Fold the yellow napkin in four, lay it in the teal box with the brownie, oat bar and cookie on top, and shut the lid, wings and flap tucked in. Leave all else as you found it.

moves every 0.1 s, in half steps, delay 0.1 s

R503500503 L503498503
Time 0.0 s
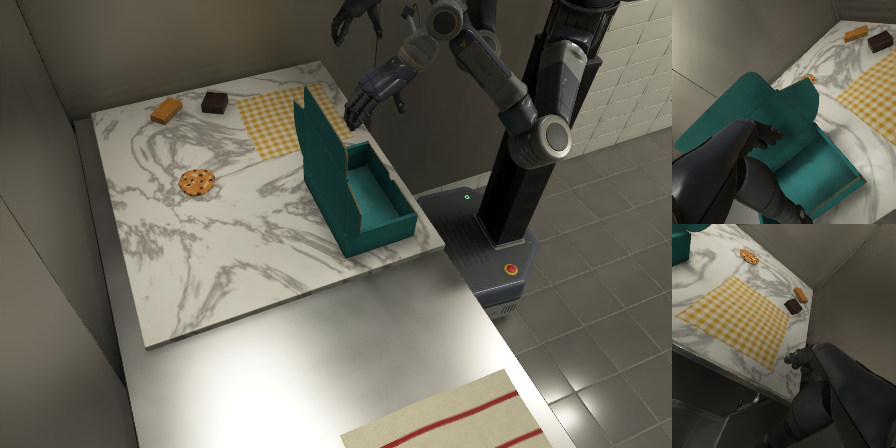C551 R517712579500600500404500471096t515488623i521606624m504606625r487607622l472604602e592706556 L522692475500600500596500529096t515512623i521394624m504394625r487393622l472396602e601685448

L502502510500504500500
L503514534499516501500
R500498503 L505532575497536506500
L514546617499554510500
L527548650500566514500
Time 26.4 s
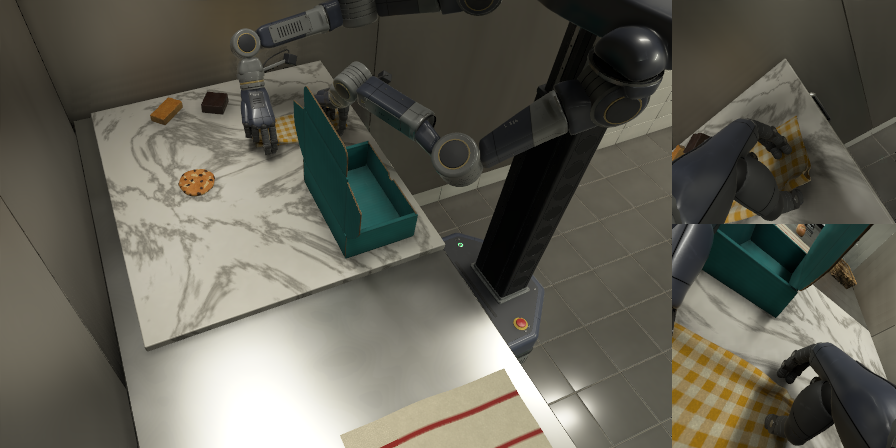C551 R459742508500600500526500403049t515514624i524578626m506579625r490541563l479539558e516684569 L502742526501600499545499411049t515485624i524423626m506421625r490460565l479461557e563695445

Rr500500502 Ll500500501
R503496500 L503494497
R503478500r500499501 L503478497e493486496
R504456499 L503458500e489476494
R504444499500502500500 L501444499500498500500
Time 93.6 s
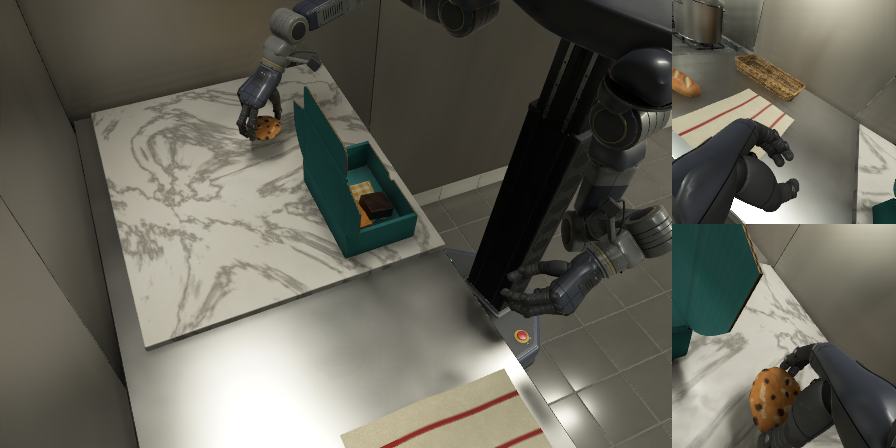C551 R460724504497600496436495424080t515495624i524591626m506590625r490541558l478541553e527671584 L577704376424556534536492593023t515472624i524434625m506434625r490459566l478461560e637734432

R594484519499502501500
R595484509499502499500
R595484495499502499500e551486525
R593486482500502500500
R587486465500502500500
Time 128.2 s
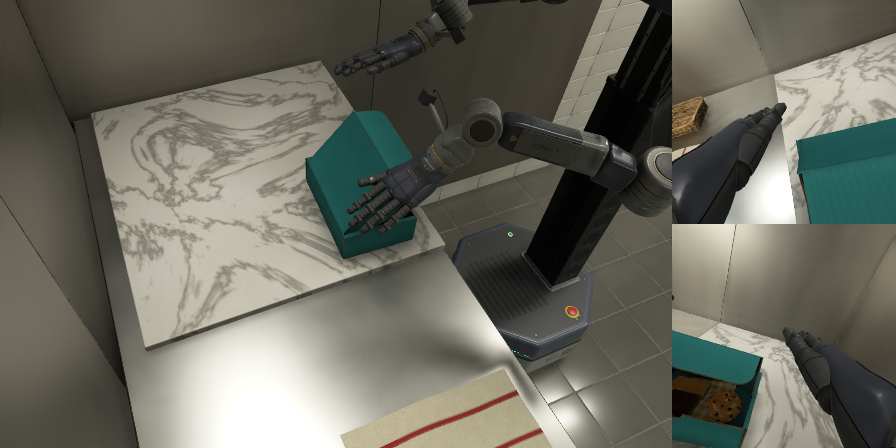C551 R527697500471586458410461482030t556604575i527644597m505654602r482645597l460623585e577693600 L529704428490596527584494553031t557397574i527356597m505347602r482355597l460377585e633666403

R557498441518480504500e458464457 L482500533491526480500
R559500440518480504500 L482500533490526482500t501500500
R560500441518478504500 L483498534490526482500
R560500441520478503500 L483500534491526480500
R560500441520478503500e468466430 L485500533491526480500t499500500
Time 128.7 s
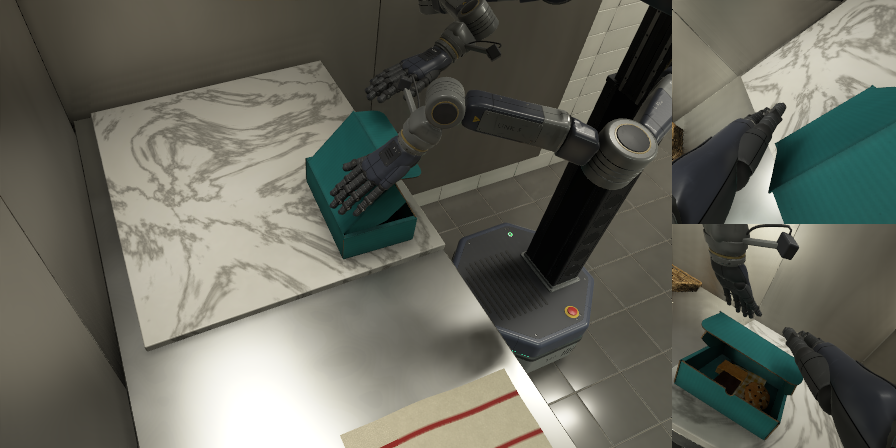C551 R543697484475592469417463457030t556604575i527644597m505654602r482645597l460623585e566684588 L524704436514597518593481532031t557397574i527356597m505347602r482355597l460377585e619661415

R556500443517480503500e472464434 L485500533491526480500t498499500
R549500450516482504500e481472437 L486500531490524482500
R539498463511486503500e488482452 L489500526491518486500t500499500
R529498476507490501500e494486466 L496500518494512492500t500500499
R515500487 L500498508499506496500t501500500
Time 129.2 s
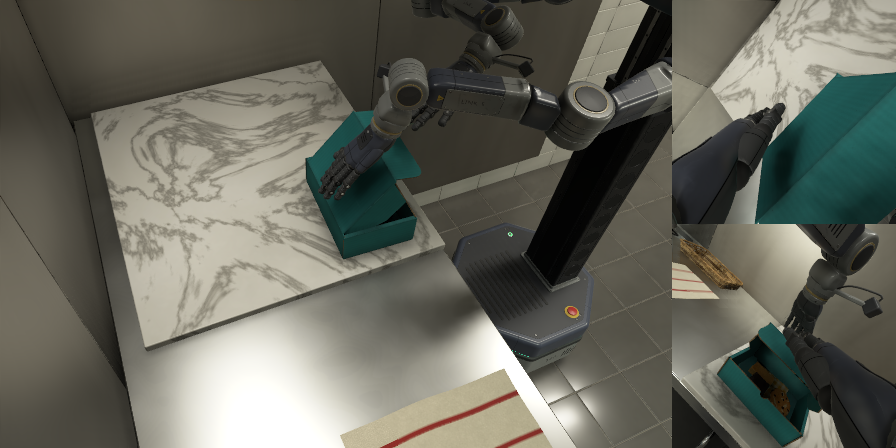C551 R555697472476595479427468440030t556604575i527644597m505654602r482645597l460623585e560676571 L520705444533594506593467514030t556396574i527356597m505347602r482355597l460377585e606656433

R507498496501498501500
hold
L506500500499500501500t499500500
Lt498499500
L504498501t499500500
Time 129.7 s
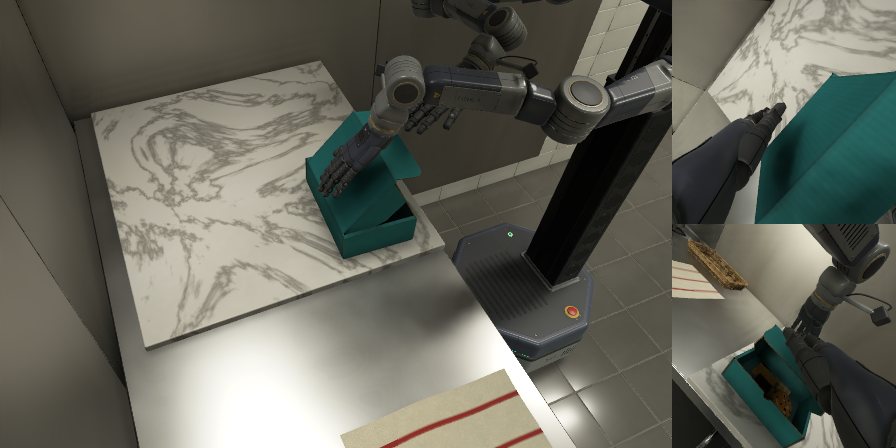C551 R557697471476595480428469438030t556604575i527644597m505654602r482645597l460623585e559675568 L520705444534594504593466512031t557397574i527356597m505347602r482355597l460377585e605656437

hold
hold
R501500499 Lt500500501
R503500497 L506496503
Lt499499500
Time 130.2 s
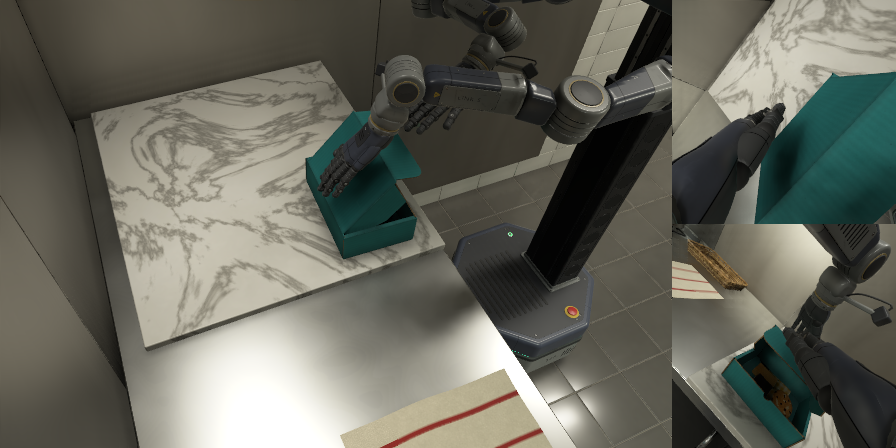C551 R556698470476595480428469438030t556604575i527644597m505654602r482645597l460623585e559675568 L520705445534594504593466512030t556397575i527356597m505347602r482355597l460377585e605656436

hold
hold
R501510499500502500500 L509514503t501501500
R501524496 L513528504501502501500t501501500
R503530494500502500500 L516536504500504503500t500501500
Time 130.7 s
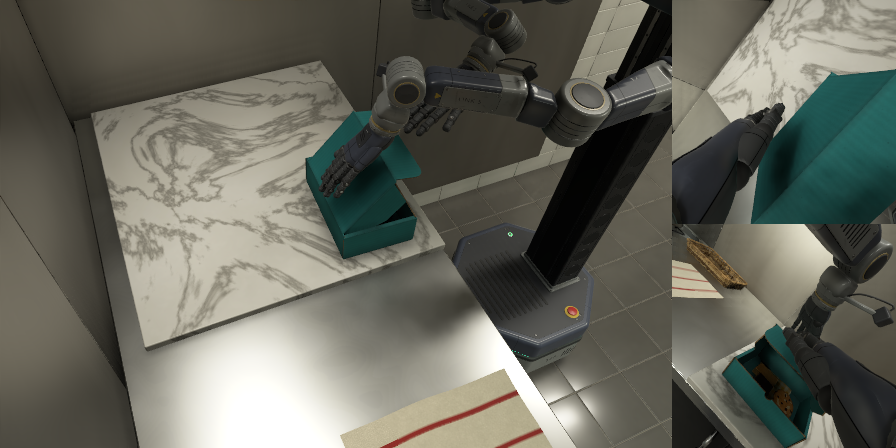C551 R556699470476595480427469439030t556604575i527644597m505654602r482645597l460623585e559676568 L521707445534594504593466512030t556396574i527356597m505347602r482355597l460377585e605656435

R501528496500502500500 L516536501t499500500
R503526497500502500500 L516534501499502501500t500499500
R503528497500502500500e503510497 L514534505500502503500t499499500
R503528497500502500500 L514536505500502503500t500499500e510516484
R503528497500504500500 L514536503
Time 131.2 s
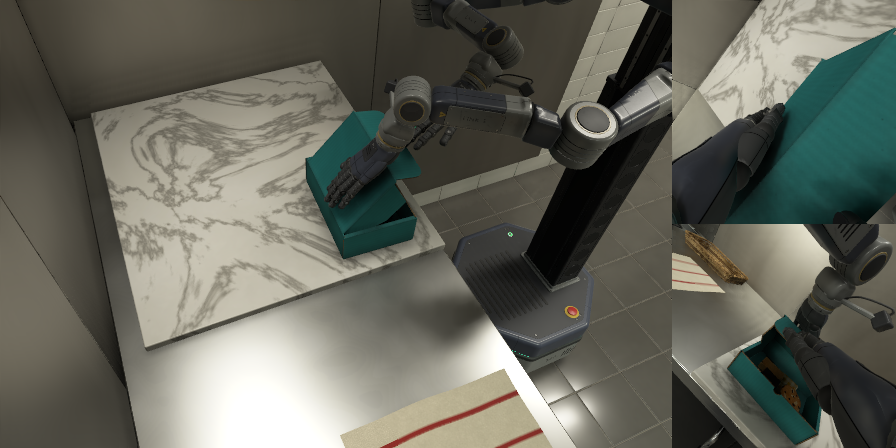C551 R556707469476595481426469440030t556604575i527644597m505654602r482645597l460623585e560680567 L524717446532595503594468510030t555396574i527356597m505347602r482355597l460377585e609663429

R501526496 L511532503501502501500
R503528497 L513532504500504500500t500501501
R503528500 L511520503i500503503
R501526501 Li500503503m500501501
R500526500 Lt499501502i501503503
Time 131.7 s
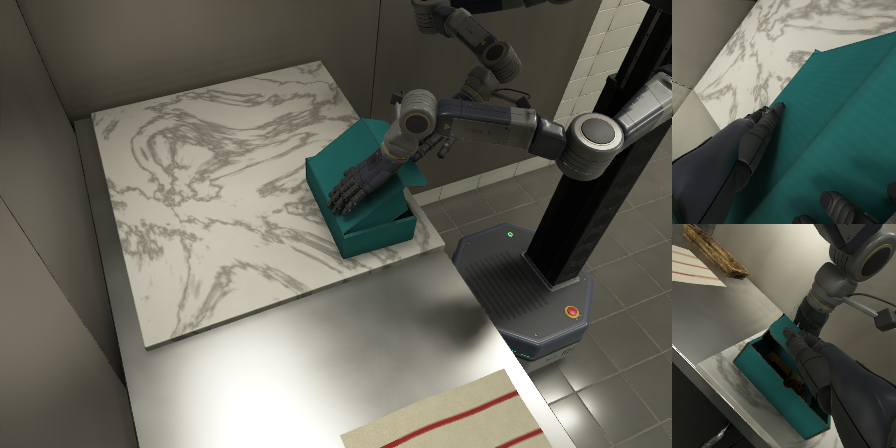C551 R557715468475595481425469441030t556604575i527644597m505654602r482645597l460623585e562684567 L525722446529596503595471509032t556396573i526354594m504345600r482355597l460377585e611667425

R500526500e503508503
R499526501 Lt500501502i501503503m500502502
R496526499 Lt499500501i501504504m500503503
R491526497 Lt500501501m501503504
R490526496m499498502 Lt498500500i502503504
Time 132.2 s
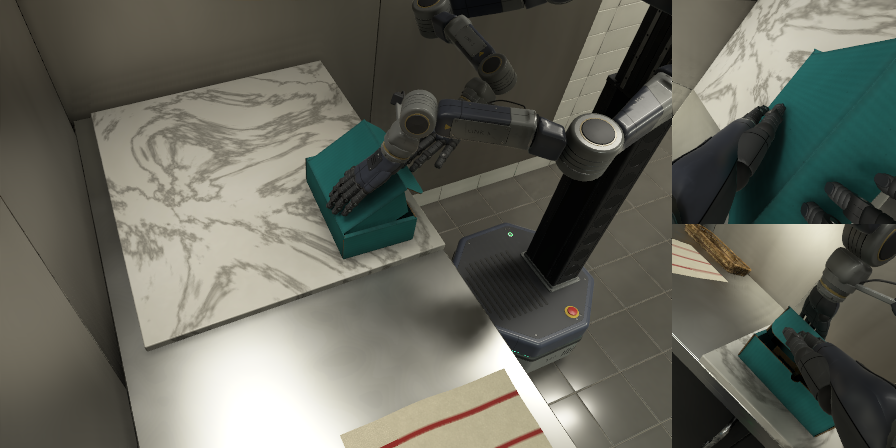C551 R556722468475595481426468441030t556604575i527644597m505655600r482645597l460623585e563688568 L525723446529596503595471509032t556397575i526355594m504345599r482355597l460377585e611667425

R487526496 Lt499499500m501504505
R484522496m499497504 Lt500499499i502504504
R487514496 Li502505506
R493510499 Lm501505505
Rm498494507 Lm501505506
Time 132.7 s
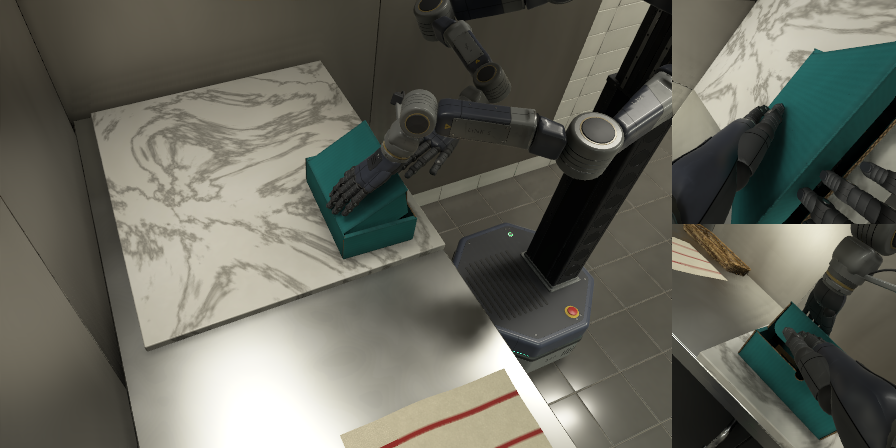C551 R554726467473594479426466441031t556604575i527644597m505657598r482645597l460623585e564690569 L525723446529596503595471509032t555396574i527355594m504345600r482355597l460377585e611667425

Li501506507m501506506
Rm498494507 L507510501500502497500
R499510504m498494506 L510520501499500510500i501507507m500506506
R502516507503500494500m497495506 L513530501499500521500i501506507m500506506
R506518506m497496504e499498507 L514536500497502525500i501506507m500506507
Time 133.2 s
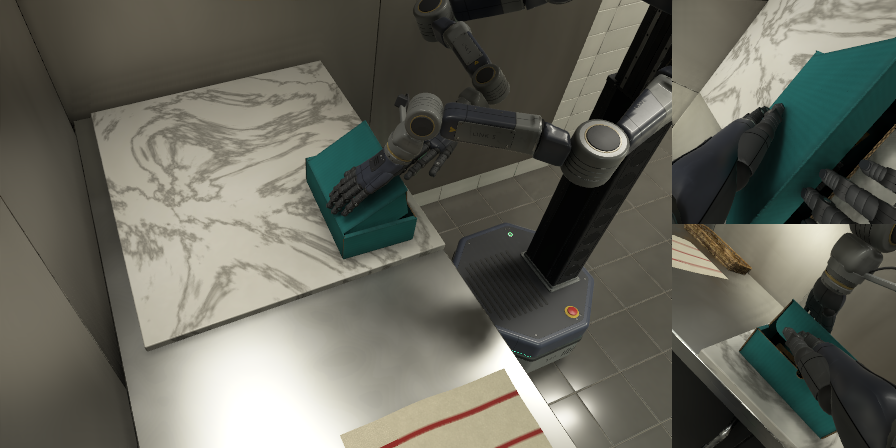C551 R554728467474594480426467441029t556604575i527644597m506652604r482645597l460623585e564691569 L525725446521598502597479509030t555396574i527356596m504347602r482355597l460377585e613668422

R509516506503500497500e500500503 L513538501498502528500m500506507
R509514506m497499501e501504501 L513538501498500528500
R510514507 L511534503497500523500t501501501m500504504
R516506515 L510524504497500511500i501505505e514514491
R524498527m496502498 Lm500503503
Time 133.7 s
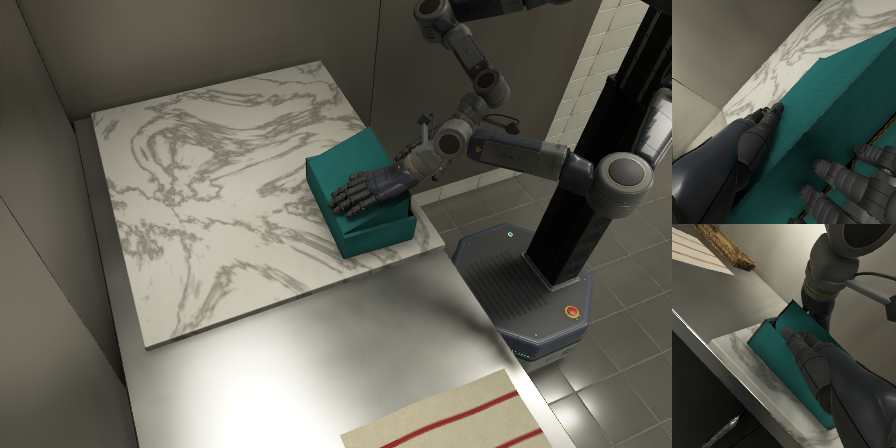C551 R557732469475595481426469440027t556604575i527644597m505648608r482645597l460623585e565692570 L525732446492600500599508509029t555395573i527357597m504348603r482355597l460377585e625677412

R536494538m499504496 Li500505505
R542494541m502504496
R536494535e505502521 L507510501499502496500t501501502m500502503
R527496527m502501498e502498516
R517498514 Lm501502502
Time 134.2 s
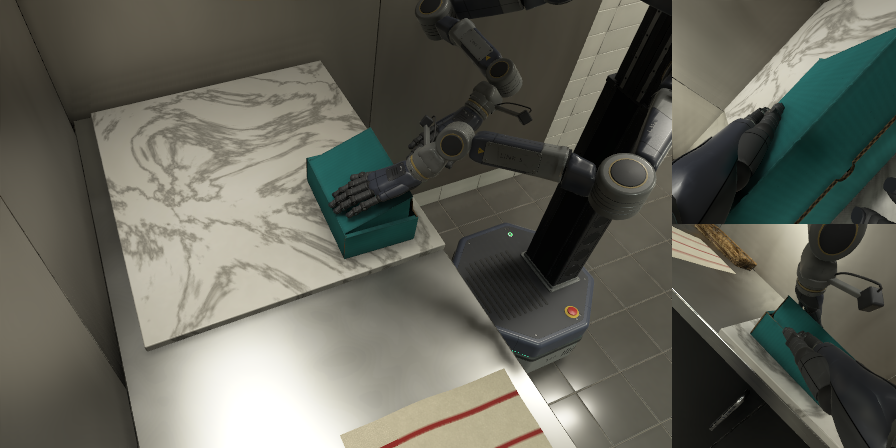C551 R565731478475595481426469440029t556604575i527644597m504653603r482645597l460623585e567694576 L525732446491600500599509509029t555396574i527357597m504348603r482355597l460377585e626677411

Lt502502502i500504504
Lt501502502
Lm500501501
L506510500500500497500
L506518500497500509500t501501502
L503528500495500520500t500501502
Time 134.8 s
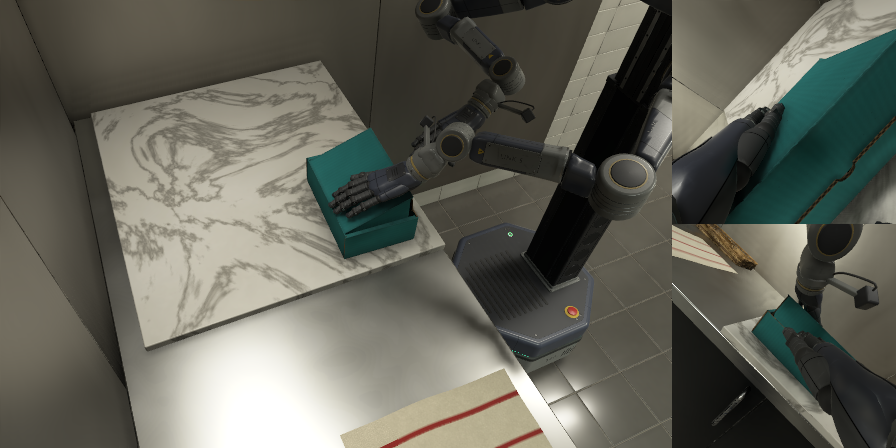C551 R566731479476595481426469440029t556604575i527644597m505653602r482645597l460623585e568695577 L525732446491600500599509509029t555396574i527357597m504348603r482355597l460377585e626677411

L501534499496500527500m500500501
L499534499496502530500t500501501m501500500
L499534499495500528500i500503503
L496532499496500527500m500500499
L494530500496500524500t500500501
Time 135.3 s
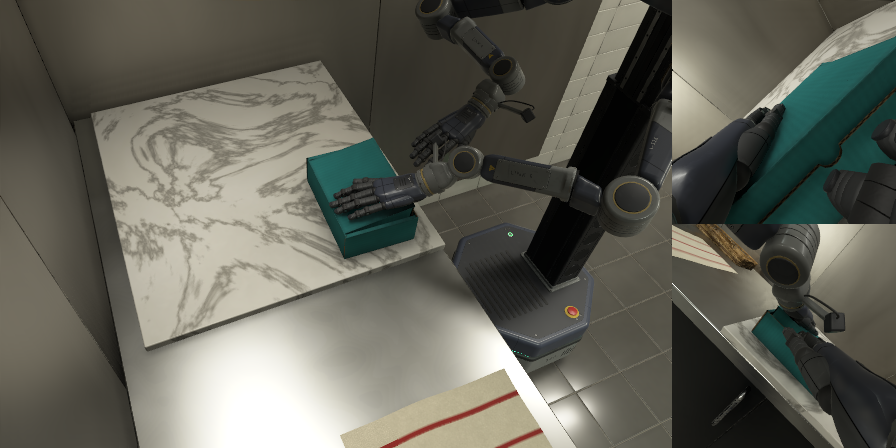C551 R566731479476595481426469440029t556604575i527644597m505653602r482645597l460623585e568695577 L523739446465594497593535509029t555397575i527358598m505348604r482355597l460377585e634691411

L497528500497500520500t502500500
L499520499497500511500t500499500m500499497
Li500502502m500499497
Lt500500499m501499497
Lt499499500i500502502m501499497
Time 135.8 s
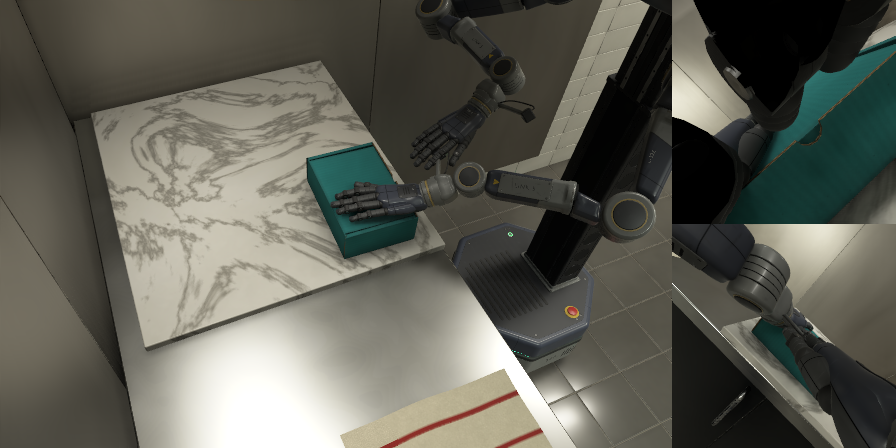C551 R567731479476595481426469440029t556604575i527644597m505653602r482645597l460623585e568694577 L521742446451587496587549508029t556397575i526358598m504347603r482355597l460377585e640704416

R501498501 L501504499500500497500m501499496
R502496510 L504486499500500494500i500501502e489472486
R503492520 L506466500500498492500e481454476
R506488525 L506446500498498490500i500499500m500500501
R507486532 L509440503500500489500i500498498m500502504
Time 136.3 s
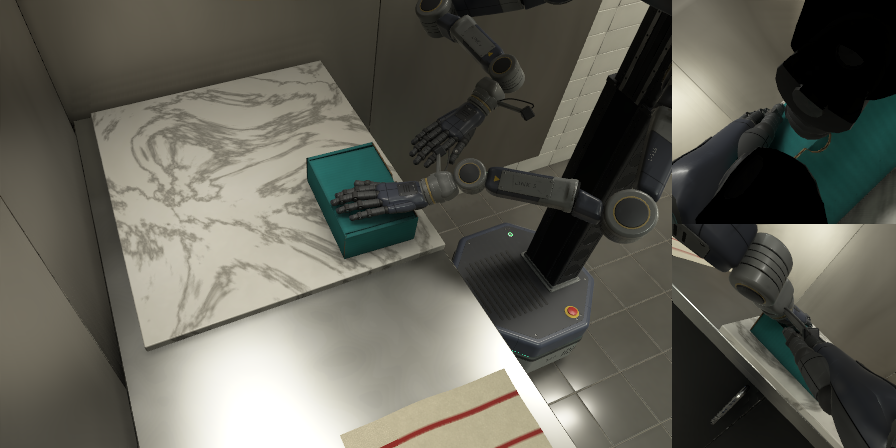C551 R566730481476595481426469440029t556604575i527644597m505653602r482645597l460623585e568694579 L522739446454589496588546508029t555396575i527359600m505347600r482355597l460377585e638699413

R509484539 L514440500500500489500m500502503
R509482545 L525444497501500490500i500499499m499500500
R509480548e509478548 L545450491501500493500i500500499e519456469
R509478548e509474548 L565458482500500494500m500499499
R509480548 L580464475500500494500i500499499
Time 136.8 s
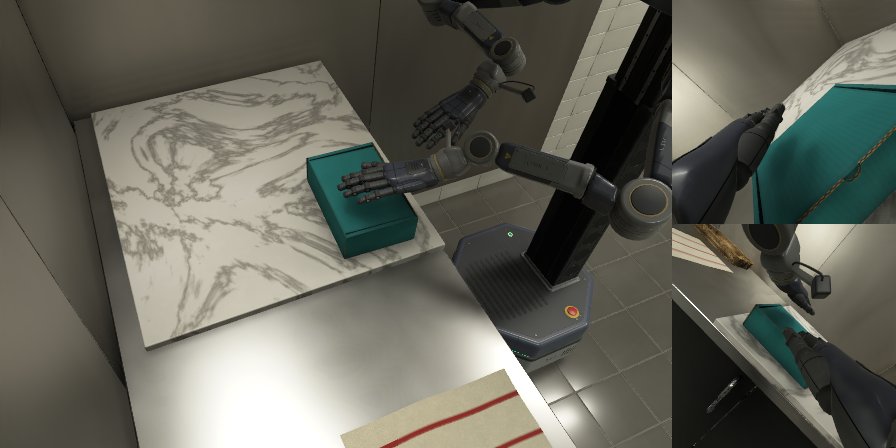C551 R568726492475595481426469441029t556604575i527644597m505653602r482645597l460623585e570691590 L528724445462592496592538509029t555396575i527357598m504347602r482355597l460377585e638685405

R509480548 L587468473501500496500i500499499
R509480548 L590470473501500496500
R509480548 L589472475500500494500e577476469
R508480547 L587472473e579468474
R508482544 L587472473501500496500
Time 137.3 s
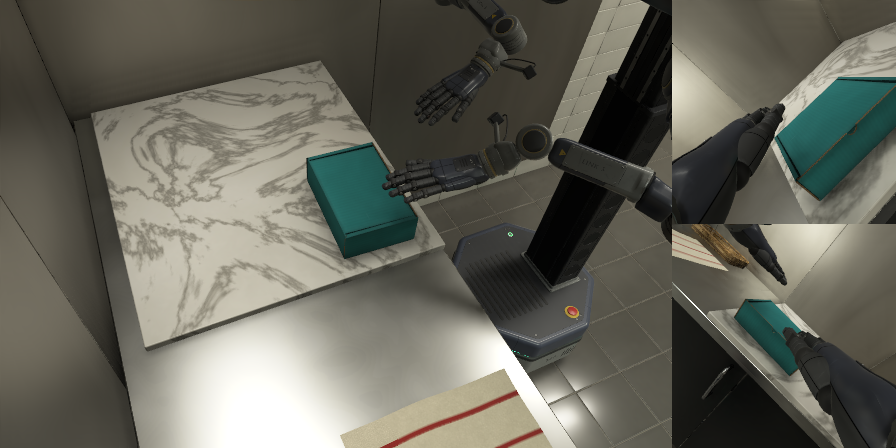C551 R570720505475595481426469440029t556604575i527644597m505653602r482645597l460623585e576685605 L551716438466594497594534509030t555396575i527357597m504347602r482355597l460377585e658680396

R506486537 L586472475501500496500
R506488531 L580474475
R505490524e520474528 L563478481500500497500
R503492517 L542486488
R502496510 L521492495
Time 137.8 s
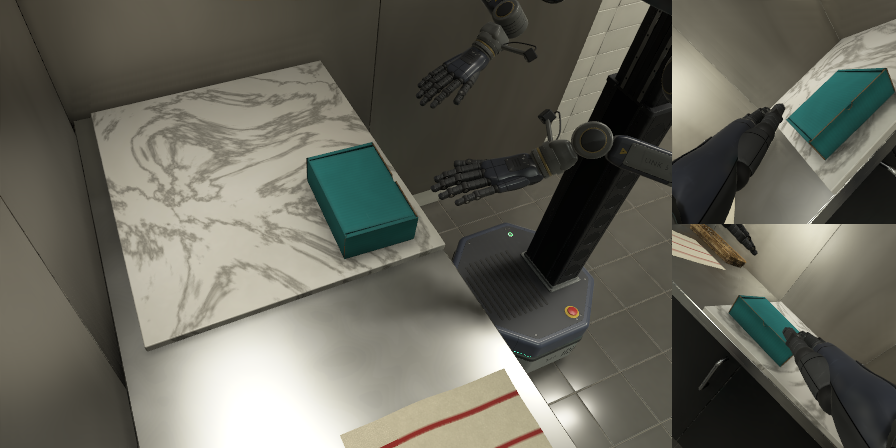C551 R572716515475595481426469440029t556604575i527644597m505653602r482645597l460623585e584678617 L573709431468595497594532509030t555396575i527357597m504347602r482355597l460377585e681673393

L507498498
hold
hold
hold
hold
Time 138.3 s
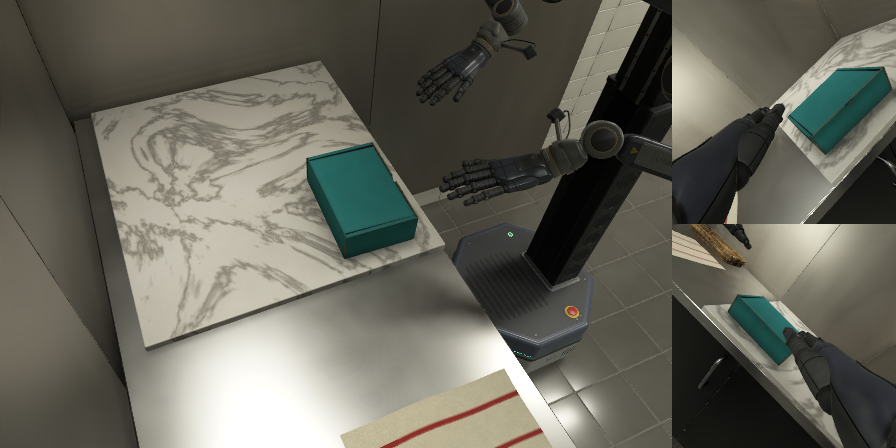C551 R572716516476595481426469440029t556604575i527644597m505653602r482645597l460623585e585676618 L576708431469595497595531509030t555396575i527357597m504347602r482355597l460377585e684672393

L500498500
hold
hold
hold
hold
hold
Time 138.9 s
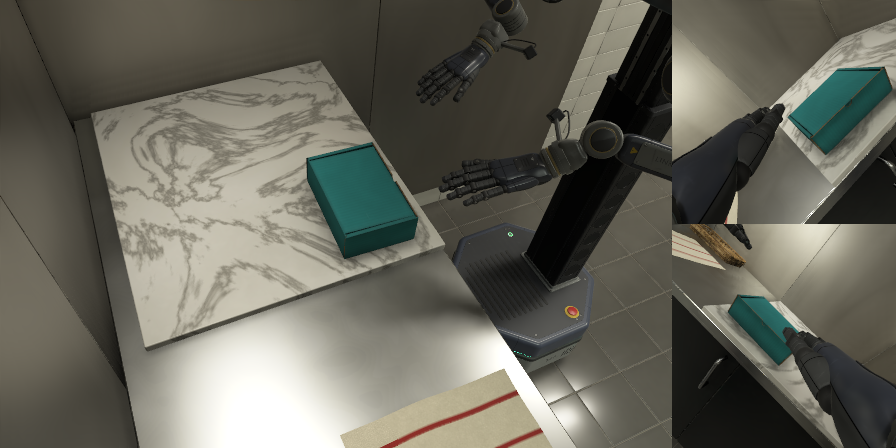C551 R572716516476595481426469440029t556604575i527644597m505653602r482645597l460623585e585677618 L575708430469595497595531509030t555396575i527357597m504347602r482355597l460377585e684672393

hold
hold
hold
hold
hold
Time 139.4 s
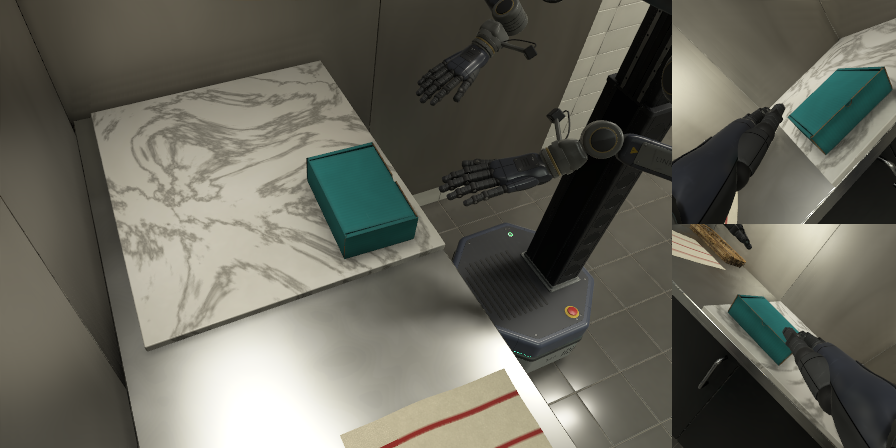C551 R572716516476595481426469440029t556604575i527644597m505653602r482645597l460623585e585677618 L575708430469595497595531509030t555396575i527357597m504347602r482355597l460377585e684672393

done
